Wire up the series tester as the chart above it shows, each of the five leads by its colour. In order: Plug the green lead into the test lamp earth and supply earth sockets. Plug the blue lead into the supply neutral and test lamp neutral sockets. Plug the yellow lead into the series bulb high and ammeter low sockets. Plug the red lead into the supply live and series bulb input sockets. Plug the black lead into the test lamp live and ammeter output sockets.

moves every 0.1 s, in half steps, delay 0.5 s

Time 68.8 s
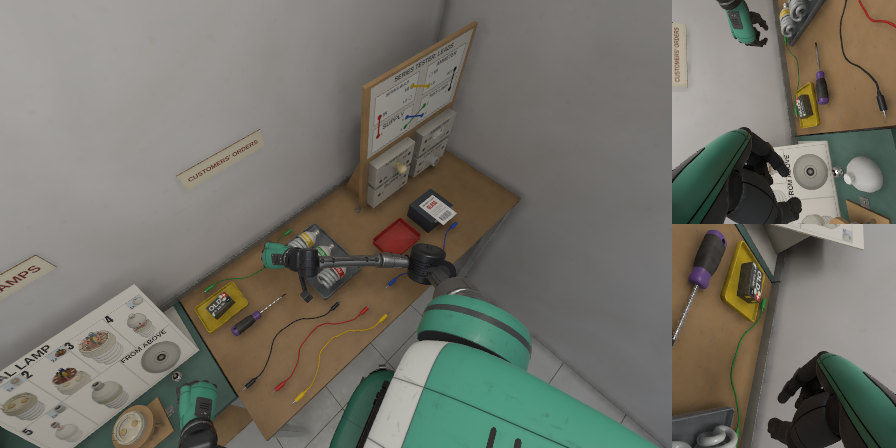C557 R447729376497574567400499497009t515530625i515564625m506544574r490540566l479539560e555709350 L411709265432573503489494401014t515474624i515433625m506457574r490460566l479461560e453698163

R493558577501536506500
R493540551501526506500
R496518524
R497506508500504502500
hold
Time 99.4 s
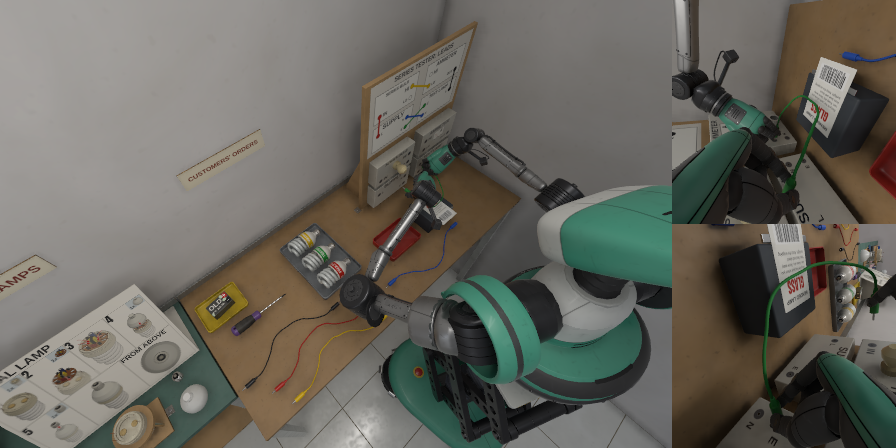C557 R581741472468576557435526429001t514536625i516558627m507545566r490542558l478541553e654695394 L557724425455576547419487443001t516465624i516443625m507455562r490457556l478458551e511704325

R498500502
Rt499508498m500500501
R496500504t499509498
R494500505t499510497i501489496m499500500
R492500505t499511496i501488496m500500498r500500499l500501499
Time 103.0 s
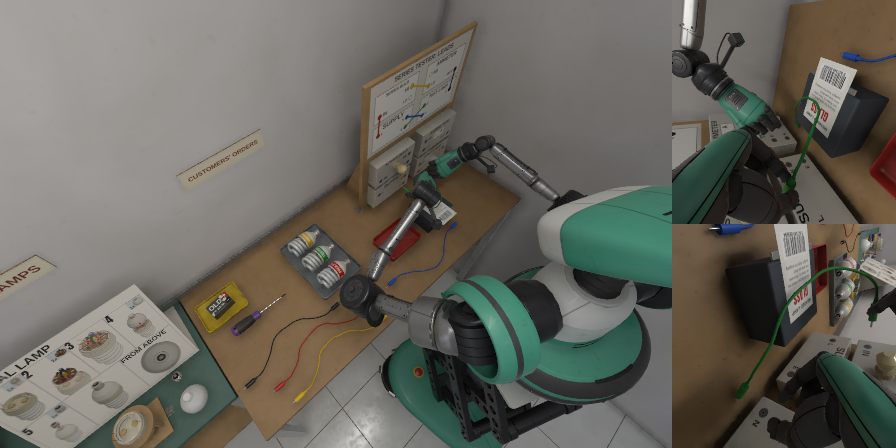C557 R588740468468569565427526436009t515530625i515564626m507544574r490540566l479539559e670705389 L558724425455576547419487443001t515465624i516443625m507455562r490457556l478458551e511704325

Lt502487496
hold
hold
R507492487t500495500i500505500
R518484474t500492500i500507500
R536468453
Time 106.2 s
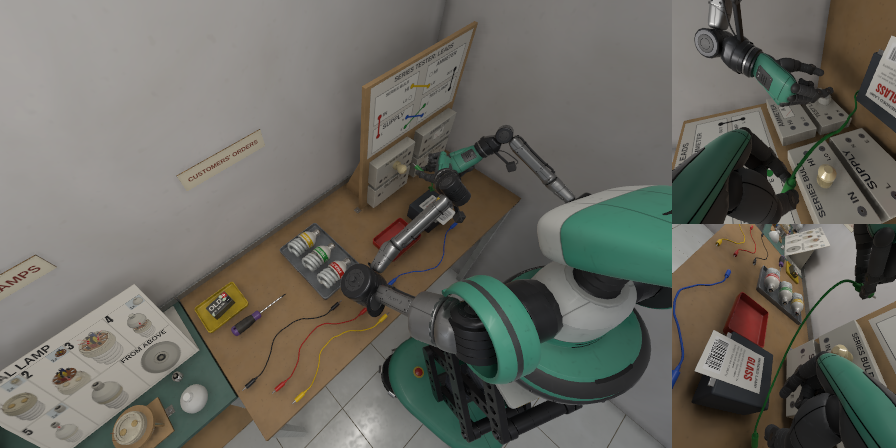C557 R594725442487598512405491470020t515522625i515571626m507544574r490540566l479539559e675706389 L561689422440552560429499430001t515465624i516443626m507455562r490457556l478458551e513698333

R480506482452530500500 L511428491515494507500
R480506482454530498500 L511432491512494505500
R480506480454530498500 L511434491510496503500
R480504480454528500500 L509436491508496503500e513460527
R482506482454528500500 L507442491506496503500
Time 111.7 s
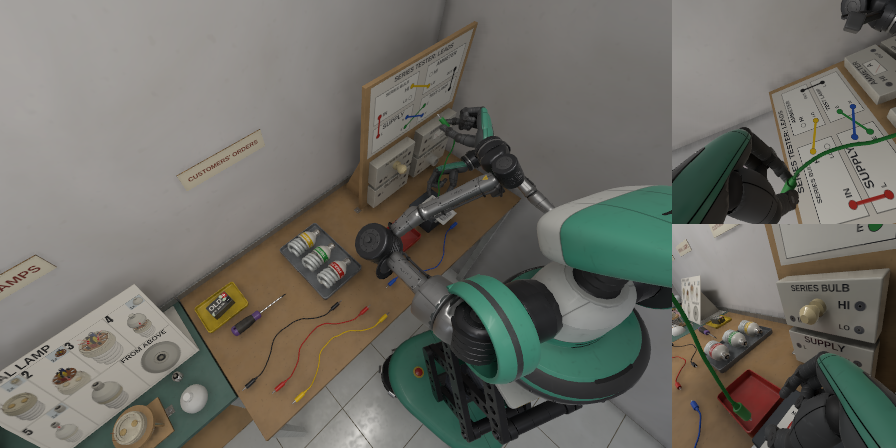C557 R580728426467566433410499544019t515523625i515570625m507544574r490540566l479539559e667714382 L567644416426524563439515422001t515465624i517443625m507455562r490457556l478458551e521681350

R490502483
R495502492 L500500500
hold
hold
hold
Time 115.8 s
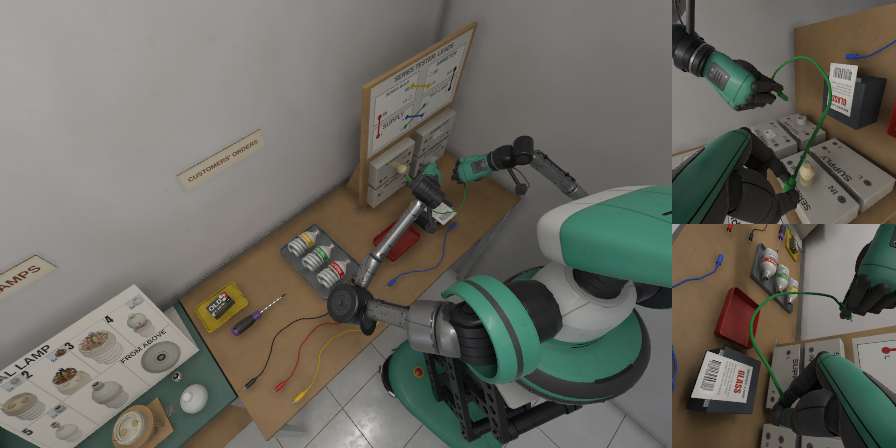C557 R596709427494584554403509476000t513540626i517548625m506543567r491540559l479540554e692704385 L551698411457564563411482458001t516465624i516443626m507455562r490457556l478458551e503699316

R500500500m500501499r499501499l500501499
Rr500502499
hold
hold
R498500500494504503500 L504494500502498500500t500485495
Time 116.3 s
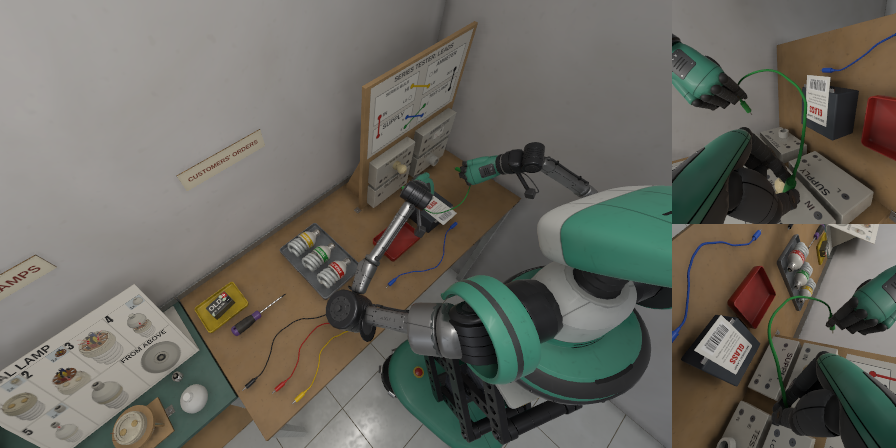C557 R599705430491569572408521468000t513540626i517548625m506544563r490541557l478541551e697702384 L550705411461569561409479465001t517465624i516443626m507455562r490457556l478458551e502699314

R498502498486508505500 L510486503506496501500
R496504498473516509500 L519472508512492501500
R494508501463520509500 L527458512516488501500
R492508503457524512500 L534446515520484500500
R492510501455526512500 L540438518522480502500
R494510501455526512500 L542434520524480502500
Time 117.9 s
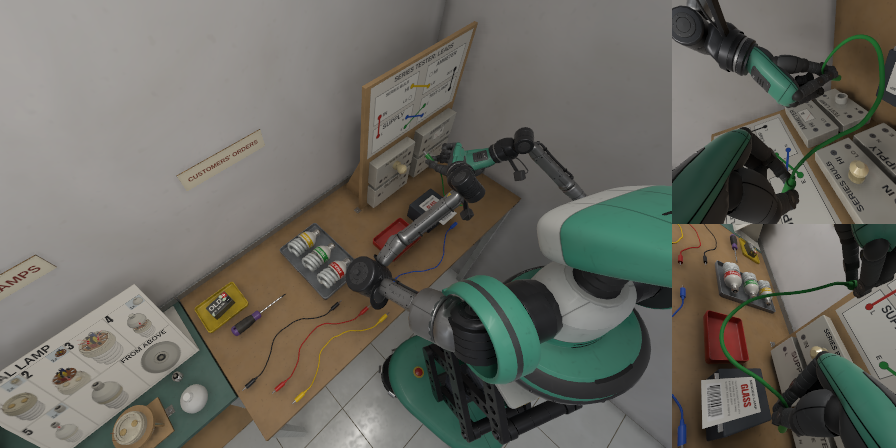C557 R596712427490599508401489507000t513540626i517548625m506545562r490543556l478542551e686707384 L567676420439543567425497434001t515465624i516443626m507455562r490457556l478458551e519697340

R496516498455526514500 L535440511514488501500
R496516498455526514500 L535442509512492501500
R498518500455526512500 L533444509510494501500
R498516498457524512500 L529448507510494501500
R496516498459524512500 L523456508508494501500
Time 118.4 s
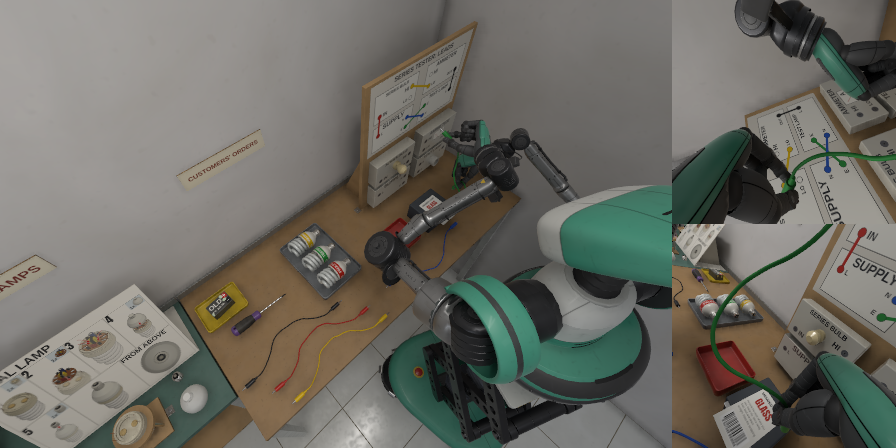C557 R594716427477594473407487533000t513540626i517548625m506545562r490543556l478542551e684711382 L577659425428530563437510423001t515465624i516443626m507455562r490457556l478458551e531689353

R498514498467518509500 L516468505
R498510498476512506500 L510480503504498500500
R498504500488506503500
L500496500
hold
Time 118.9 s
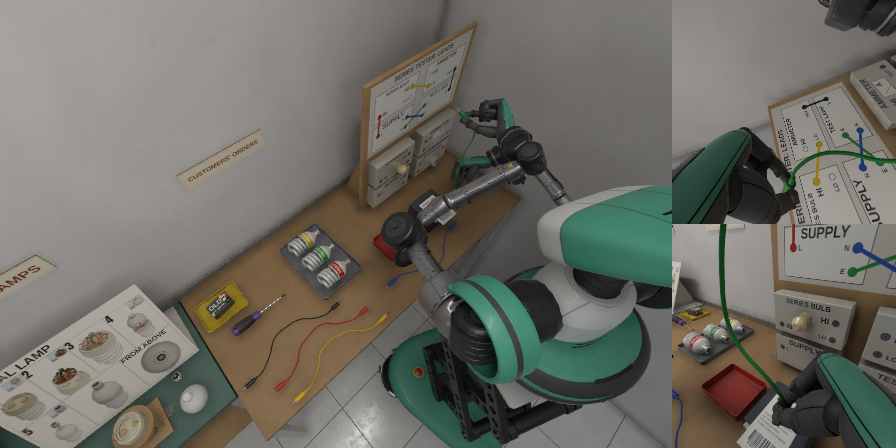C557 R593719425459574447417495556000t513540626i517548625m506545562r490543556l478542551e683717377 L585645428424524560442517420001t515465624i516443626m507455562r490457556l478458551e541680360

hold
hold
Rt503518494i502488495m500500501r500500501l500500501
R502498500t503505498i500501499m500499505r500499504l501498504
Rt503490499i498516501m500501507r500498508l501498506
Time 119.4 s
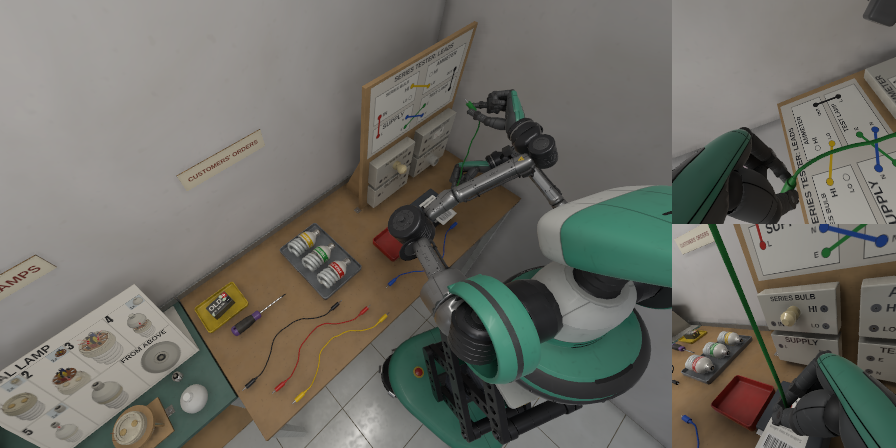C557 R592720425452564440422500563000t513540626i517548625m506545562r490543556l478542551e682718375 L587642428423523559444519420001t515465624i516443626m507455562r490457556l478458551e542678361

R502500502t503484499i498519500m500499509r500499506l501498506
Rm500498505r500500502l500499504
R502500502m500499504r500500502l500499503
R502498502
R502498504
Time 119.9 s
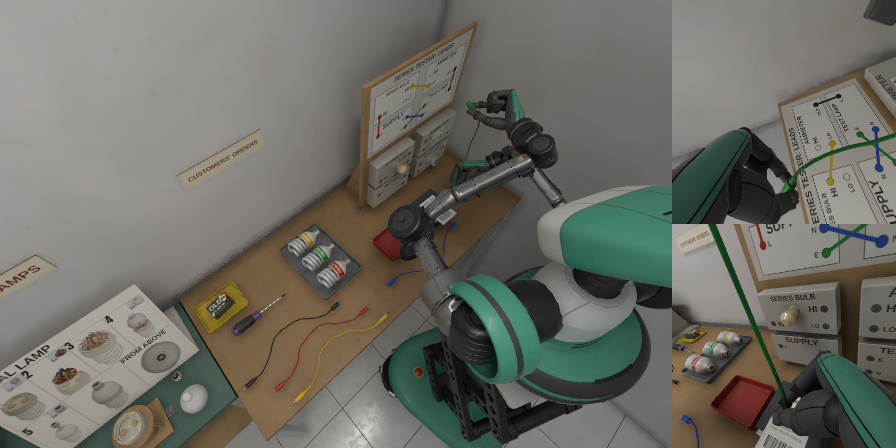C557 R592720425452564440422500563000t513540625i517551625m506544566r490542559l479541553e683718375 L586642428423523560443519420001t515465624i516443626m507455562r490457556l478458551e542678361

Rr500499502
R502500502
hold
hold
hold
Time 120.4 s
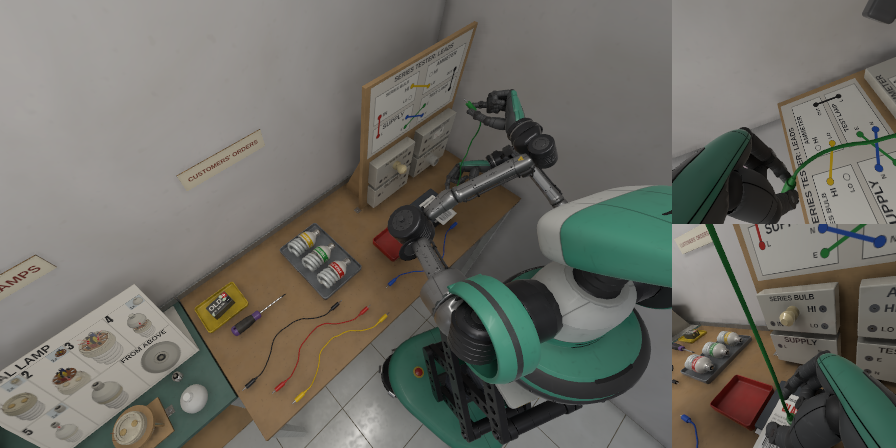C557 R593720426452564440422500563016t515525625i515569625m506544574r490541564l479539559e683718375 L586642428423523559443519420001t515465624i516443626m507455562r490457556l478458551e542678361

R500504502502500498500
R500512504504500498500
R503522508508500495500
R503530508509500493500
R503528508507500493500
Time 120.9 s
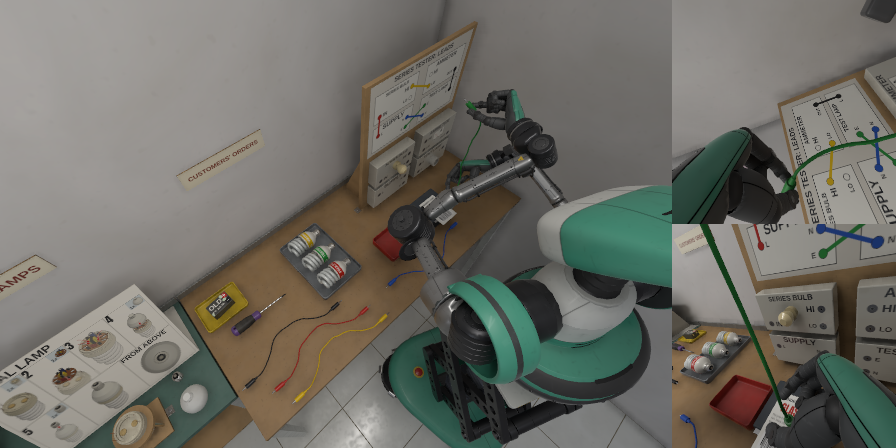C557 R593720426452564440422500563017t515525625i515569625m506544574r490540566l479539560e683718376 L586642428423523559443519420001t515465624i516443626m507455562r490457556l478458551e542678361

R501520506506500495500
R500510504
hold
hold
hold
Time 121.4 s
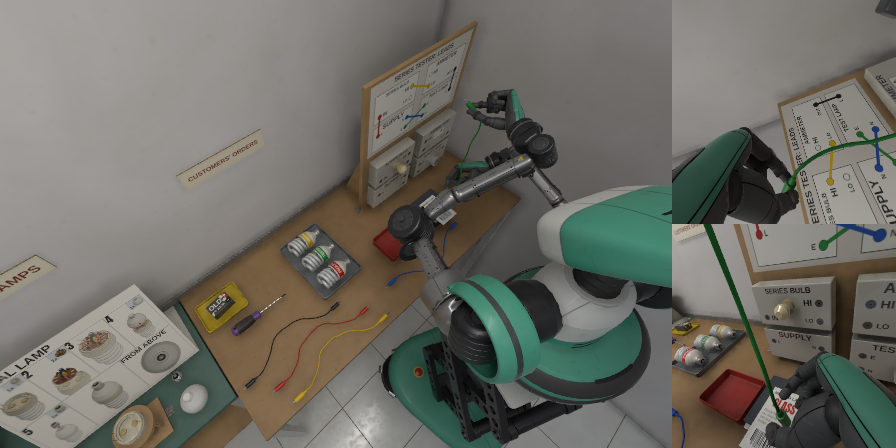C557 R594726428455569444422500563017t515525625i515569625m506544574r490540566l479539560e683718375 L586642428423523559443519420001t515465624i516443626m507455562r490457556l478458551e542678361

R504500496513500511500t500506500i500496500
R507500493522502520500
R507502493520502516500t500506500i500496500
Rt499505500i500496500
Rt499505500i500496500
Rt500505500i501496500
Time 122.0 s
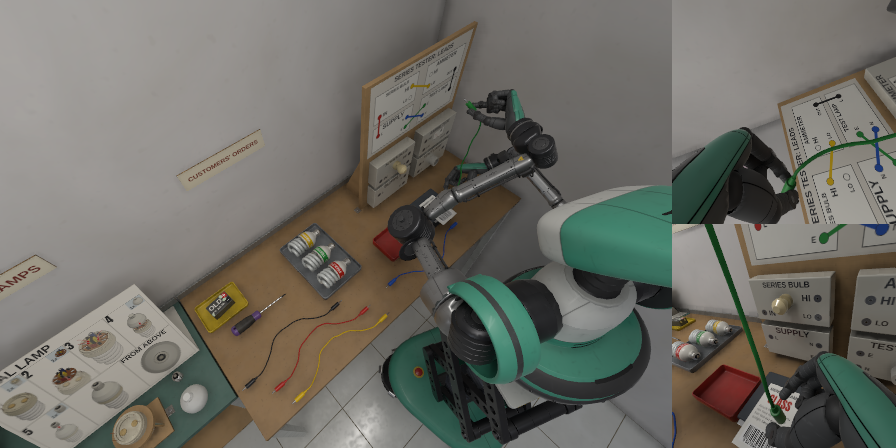C557 R594727429455571445422499563017t515525625i515569625m506544574r490540566l479539560e683718374 L586642428423523559443519420001t515465624i516443626m507455562r490457556l478458551e542678361

Rt500505500i500495500 L500500500
R500498498t500505500i500495500
Rt500503499i500497499
Rt501508497i501493497m500500498r500500498l500501498
Rt502514494i502488495m500500497r500500497l501500497
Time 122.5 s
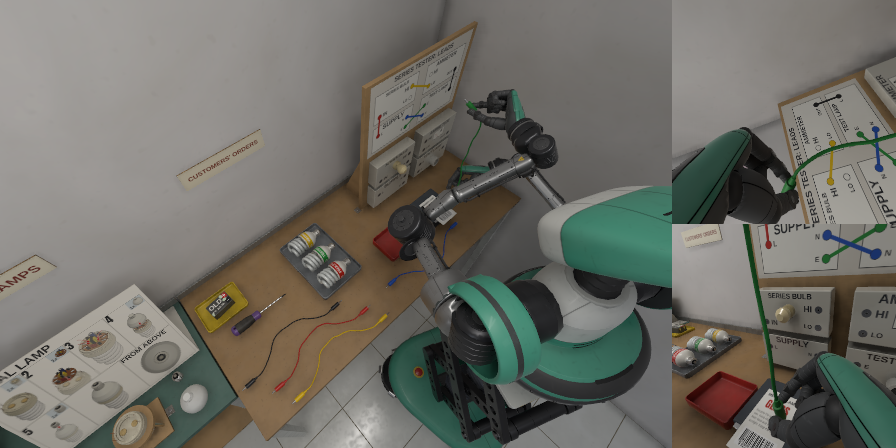C557 R594728428448572453423485563004t515534625i515562625m506544574r490540566l479539560e685721370 L586642428423523559443519420001t515465624i516443626m507455562r490457556l478458551e542678361

Ri502487495m500500497l501500497
Rt501514495m500500497r500500497l501501497
Rm500500497r500500497l501500498
Rm500500497r500500497l500500498
Rm500500497r500500497l500500498
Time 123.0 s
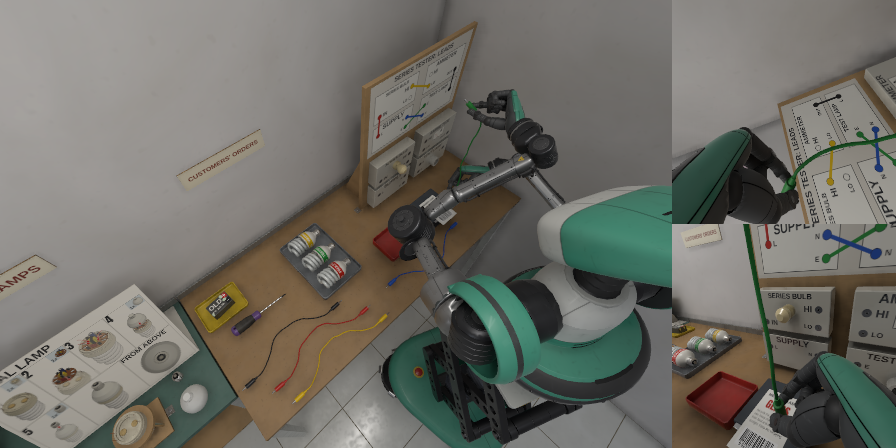C557 R594727428448572453423486563000t515537624i516560625m506544573r490540565l479539558e685721370 L587642428423523559443519420001t515465624i516443626m507455562r490457556l478458551e542678361

hold
R500496500504496500500m500500497r500501497l500501498 L496504498498500500500
R500490500512492497500 L491510495496502500500
R502482500523486492500m500500497 L479522490492506501500
R502474498537480485500r499501499l500501499 L464534483486512499500
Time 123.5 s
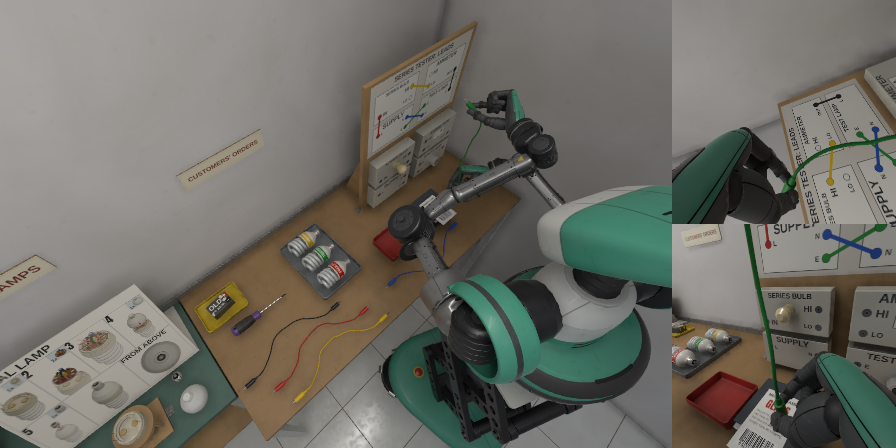C557 R594727428448572453423486563000t515537624i516559625m507544568r491540560l479540554e685721370 L587642428423523559443519420001t515465624i516443626m507455562r490457556l478458551e542678361

R502470498547476482500 L450548478480516498500e437528468
R502468498551474481500 L441558473478518498500e426530457
R504468498551472481500m500501499r500502499 L439564471476520498500
R504468496551472481500 L439566471474520498500
R504470496551472481500 L441568473474520498500
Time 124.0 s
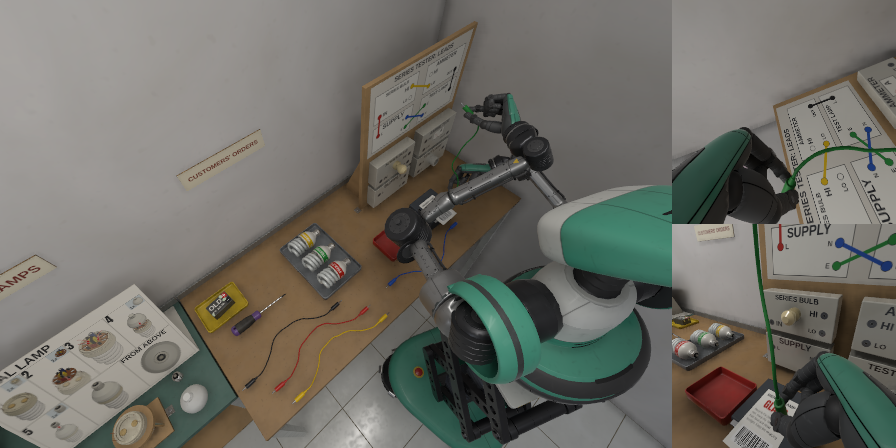C557 R595725428456581460417481553000t515537624i516559625m507544564r490541557l479541552e686719373 L583646426425526561440514421001t515465624i516443626m507455562r490457556l478458551e538682359

R504472496551472481500 L443570475474520498500
R504472496551472481500 L448574477474520498500
R504474496551472481500 L452578480476520498500
R504476496551472481500 L458582482476520498500
R504478496551472481500 L464584485476520498500
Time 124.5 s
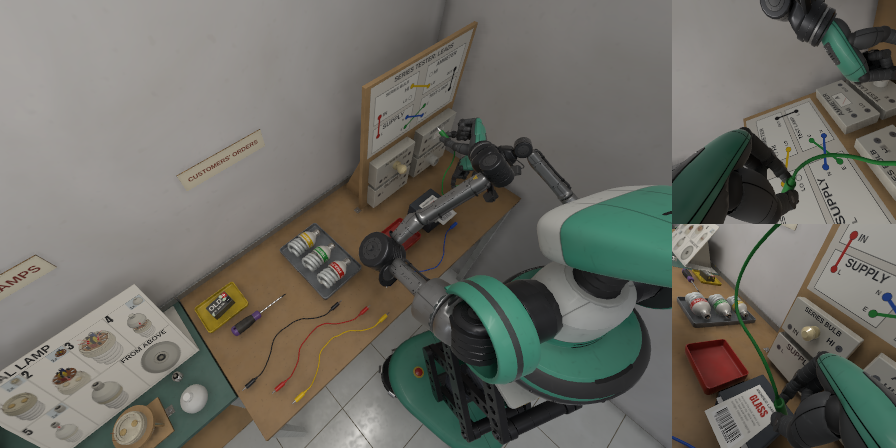C557 R597718429477597492405479523000t515537624i516559625m507545563r490543556l478541551e688712379 L569662420437540566428500431001t515465624i516443626m507455562r490457556l478458551e521691345

R503478494549472481500 L466584485476518500500
R504480496549472481500 L467586487476518500500
R504480496551472481500 L469582487476518498500
R504482496551474481500 L473574488478516498500
R504484496543476484500 L479558490484514499500
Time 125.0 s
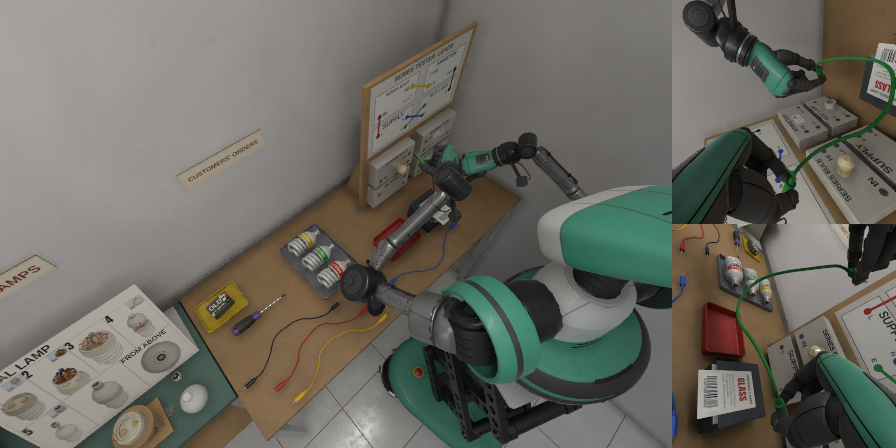C557 R598712429490594532401492492000t515537624i516559625m507545563r490543556l478541551e691707382 L558683415450555567416488446001t515465624i516443626m507455562r490457556l478458551e510699328

R504488498531482489500 L485540493488510499500
R504492500519490492500 L492520497
L496508498
hold
hold
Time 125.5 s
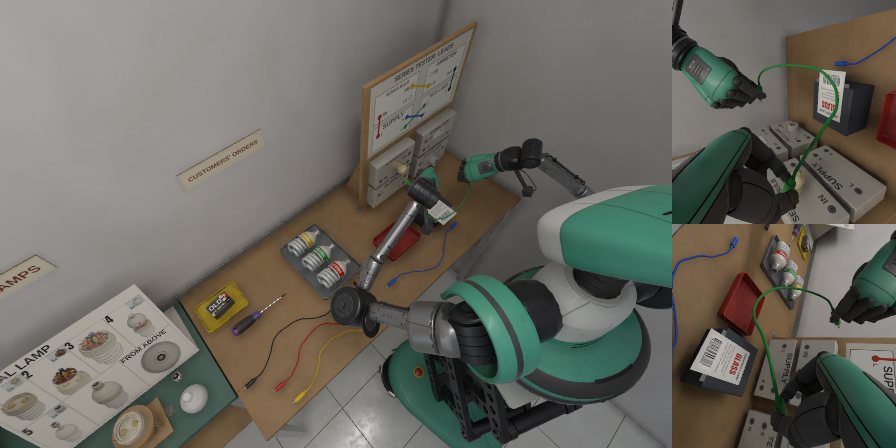C557 R599707429492575566405515471000t515537624i516559625m507545563r490543556l478541551e695703384 L551703411459567562410480462001t515465624i516443626m507455562r490457556l478458551e505702316

hold
Re491514495
Re477536486
Re462552479
Re453556474
Re449554473
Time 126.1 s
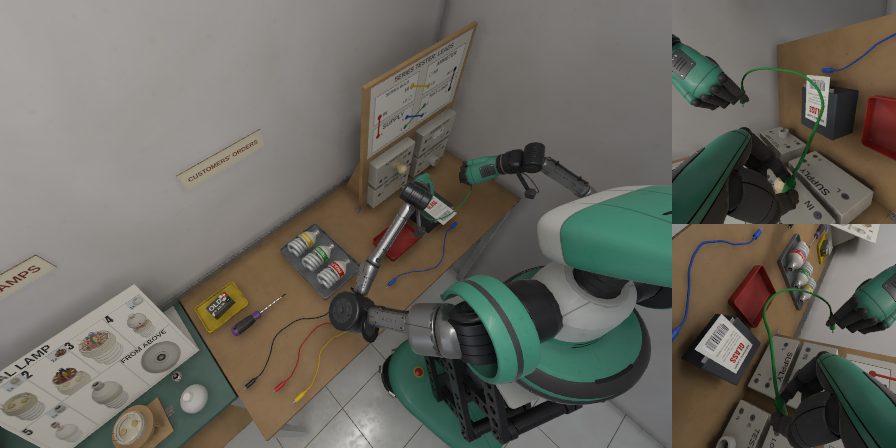C557 R599706430491569572407521469000t515537624i516559625m507545563r490543556l478541551e696702384 L550705411461569561409480465001t515465624i516443626m507455562r490457556l478458551e504702314

Re460538478
hold
hold
hold
R497512510502496500500 L502502502
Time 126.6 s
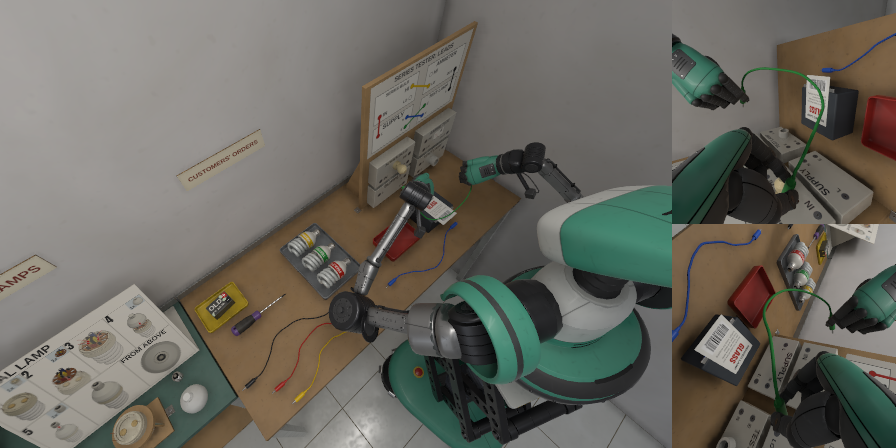C557 R599705430491569572407521468000t515537624i516559625m507545563r490543556l478541551e687713379 L550705411461569561409480465001t515465624i516443626m507455562r490457556l478458551e504702314

R494528523502490498500 L505506506500498500500
R488552545502484498500 L507512511498494498500
R484570564502478496500 L512518517498490496500
R481584576502474496500 L516528523497486494500
R479586578504472496500 L518534526499484494500
R479586578504472498500t502513496i502487496e467498515 L519538530497482494500
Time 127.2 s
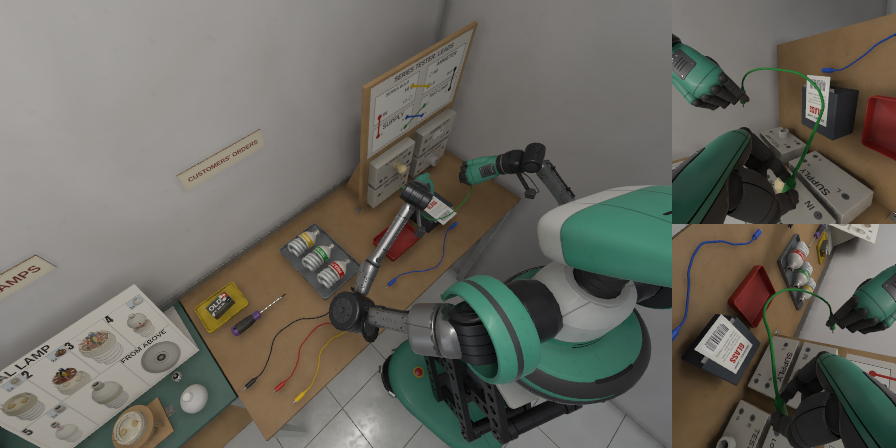C557 R599707431490569572408521467000t515537624i516559625m507545563r490543556l478541551e685715377 L550706411461569561409480465001t515465624i516443626m507455562r490457556l478458551e505702314

R477586576504472496500 L521538532497482494500
R475582577502474496500 L523538532497482492500
R471570575504476498500 L521536528499482492500
R466546565502484500500 L516530525499484494500
R463520554502492500500 L514524519500488496500
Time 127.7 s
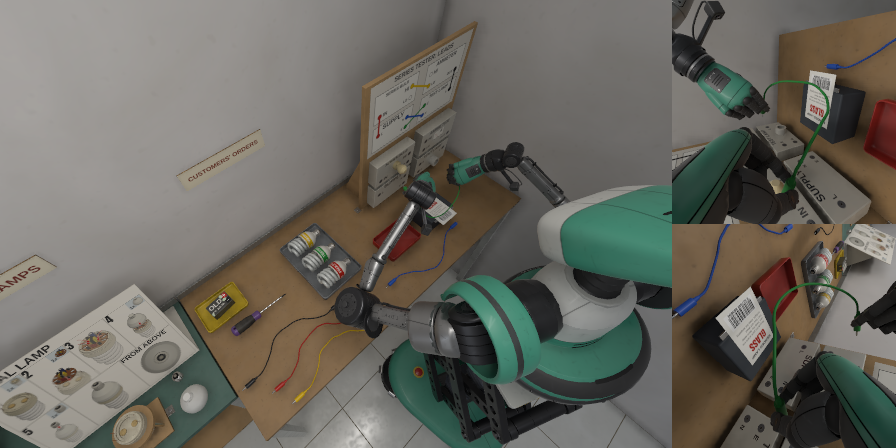C557 R594725448479568570417526450000t515537624i516559625m507545563r490543556l478541551e681715379 L554712416457572555412482455001t515465624i516443626m507455562r490457556l478458551e510706319

R467502537 L509514511
R478498522 L505510506500496498500
R489498511 L502504504
hold
hold
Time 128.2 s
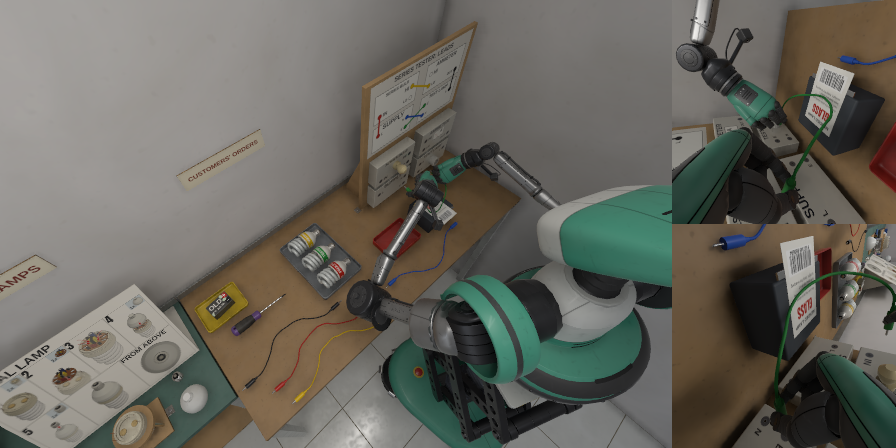C557 R587742466468568566428528436000t515537624i516560625m507545562r490543556l478541551e667709387 L558721423454575547419486443001t515465624i516443626m507455562r490457556l478458551e517710325

hold
hold
R498498502t502517494i503482493
R497498506502500502500t502518493
R491500511t502519493i503481492
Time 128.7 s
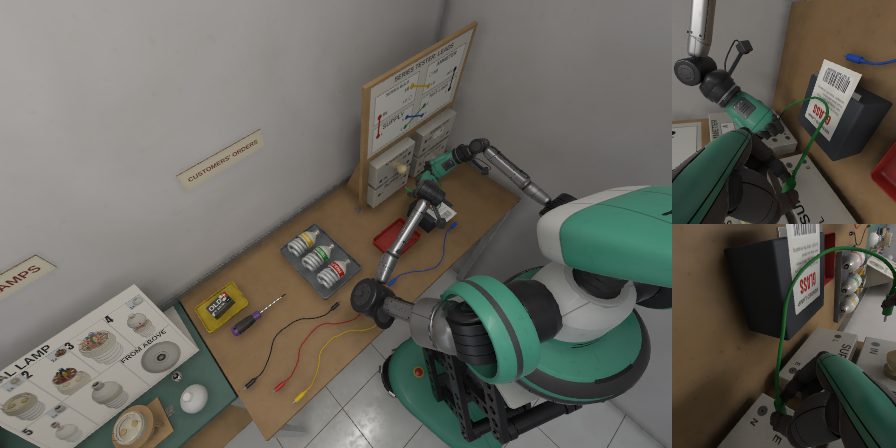C557 R583742470468567567428529436000t515537624i516560625m507545562r490543556l478541551e662706388 L559723425453576545421487441001t515465624i516443626m507455562r490457556l478458551e518711325

R489500515502498502500
R489498513502498502500
R493498509
hold
R498498502
hold
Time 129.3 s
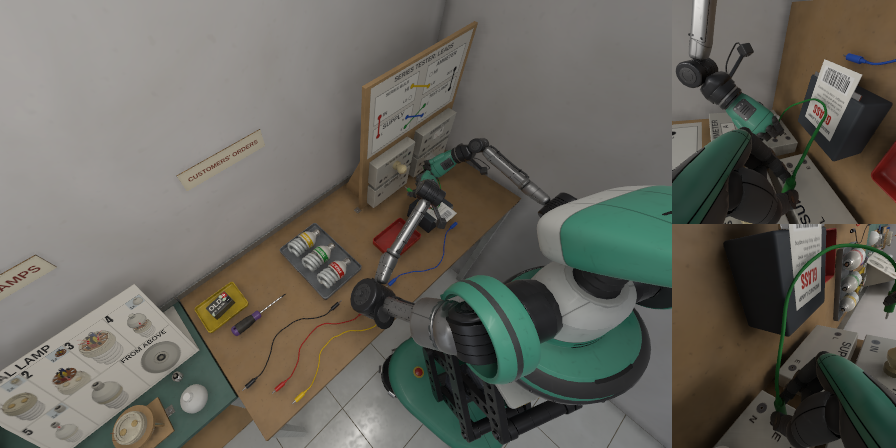C557 R581742472467566567428529436000t515537624i516559625m507545562r490543556l478541551e660705389 L559723425453576546420487441001t515465624i516443626m507455562r490457556l478458551e518711325

hold
R498500502
R496500504
R495500507
R495498507
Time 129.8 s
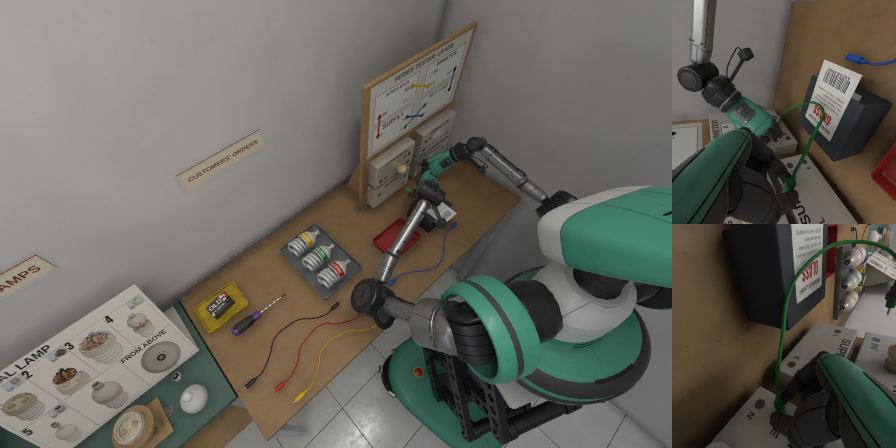C557 R581742473466566567429529436000t515537624i516559625m507545562r490543556l478541551e659704390 L559723424453576546420487441001t515465624i516443626m507455562r490457556l478458551e518711325

R493498507
R493498507
hold
R496498504
hold
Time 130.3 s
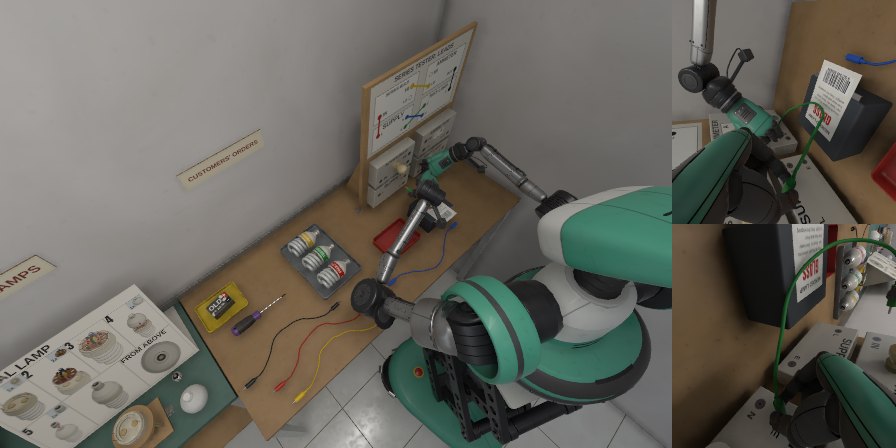C557 R580742474467566567429529436000t516537624i516559625m507545562r490543556l478541551e658704390 L559723424453576546420487441001t515465624i516443626m507455562r490457556l478458551e518711325

hold
hold
Rt500510497i502491497
Rt499500500i500499500
Rt500499500i500501500
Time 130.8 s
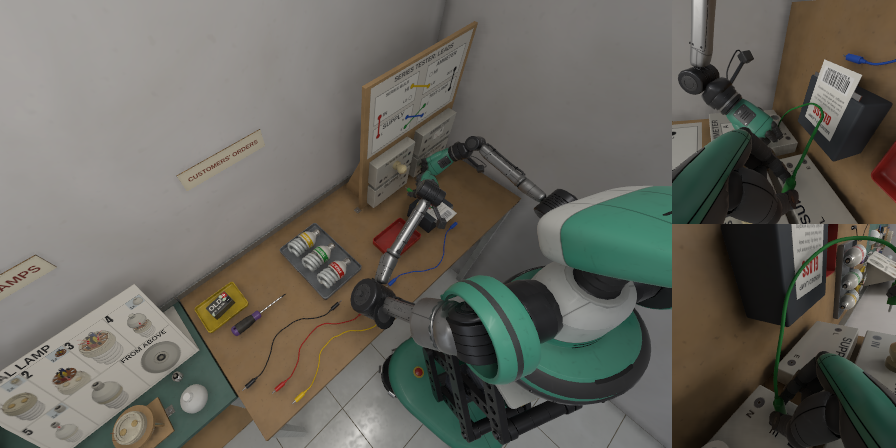C557 R580742474467566567429529436000t516537624i516559625m507545562r490543556l478541551e657703390 L559723424453576546420487441001t515465624i516443626m507455562r490457556l478458551e518711325

Rt500499500i500501500
Rt500498500i500502500
Rt500498500i500502500
R500500500t500497500i499502500
Rt500496500m500500502r500499502l500499502
Rt499497500m500497504r500500504l500499504
Rm500499505r500499503l500499503
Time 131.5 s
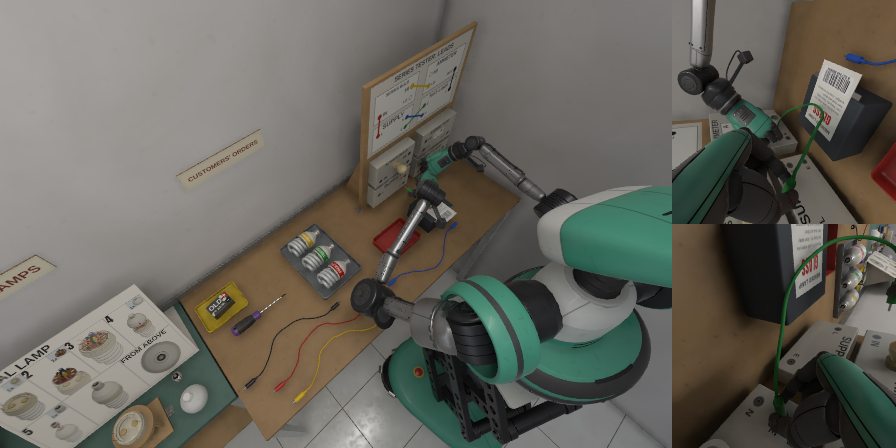C557 R579742475466566567429529436003t516535625i516561625m507545562r490543556l478541551e657703390 L559723425453576545420487441001t515465624i516443626m507455562r490457556l478458551e518711325

R502500498m499499508r500498506l501499505
R503500494r500498505
R509498489m500500505r500499505l501499504
R516494482r500500502l500500502
R524490474498502498500m500500502r500500502l500500501
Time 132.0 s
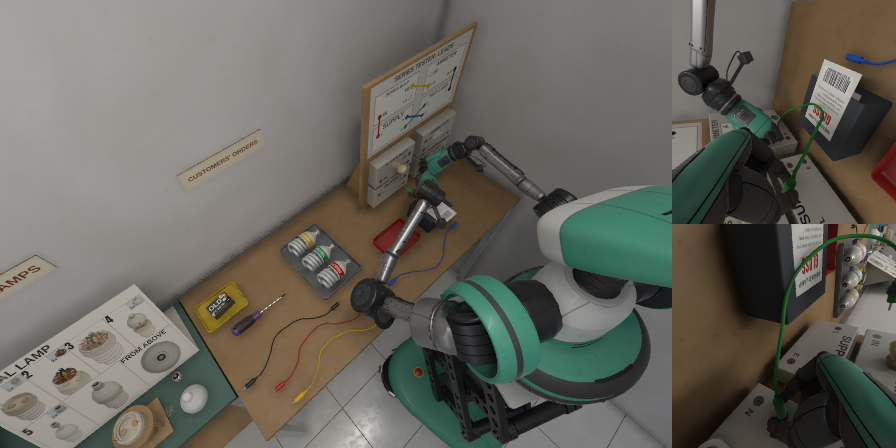C557 R579742475466566568429529436008t516530625i515563625m507543566r490542559l478540554e657703390 L559723425453576546420487441001t515465624i516443626m507455562r490457556l478458551e518711325

R529488465
R531490471498502498500
R531494489498504498500
R524500504
R517506512498502498500
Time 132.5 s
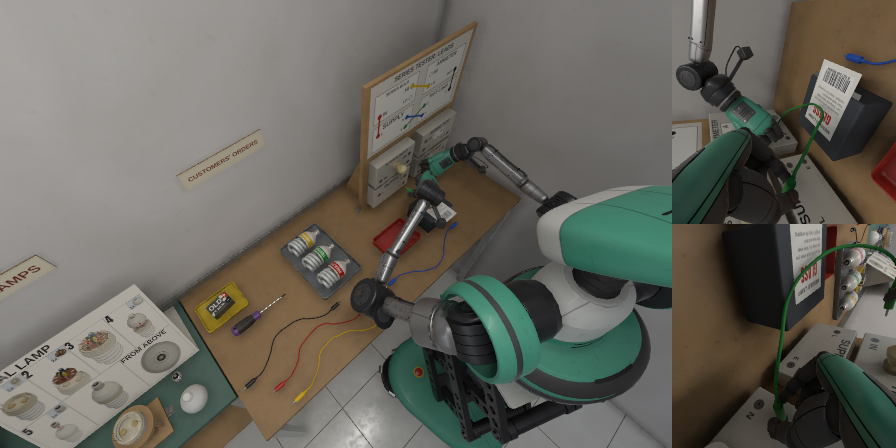C557 R582741471467566567428529437008t515530625i515563625m507543573r490540565l479539559e662706389 L559723425454576546420487441001t515465624i516443626m507455562r490457556l478458551e518711325

R509508511
R505506508i500499500
R505504506
hold
Ri501497500
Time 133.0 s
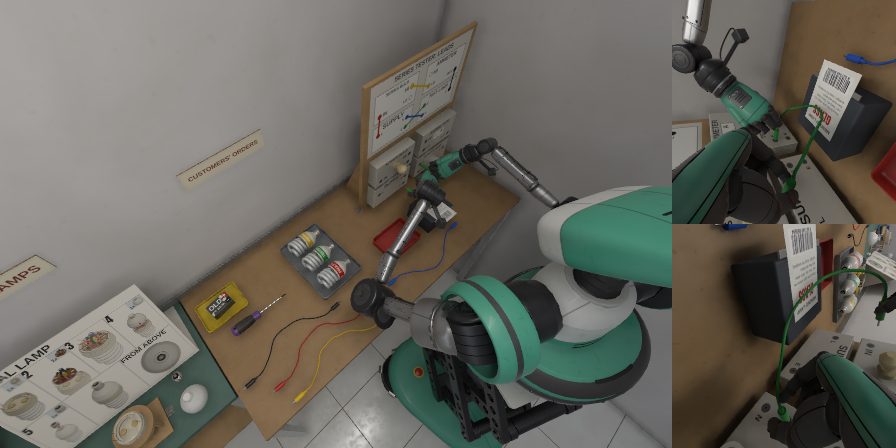C557 R589740469469568567427529438009t515530625i515565625m506543574r490540566l479539559e668708387 L559723424453576546420487441001t515465624i516443626m507455562r490457556l478458551e518711325

R502502504
Ri501496499
hold
R503500508i500496499
R503498512i500495499
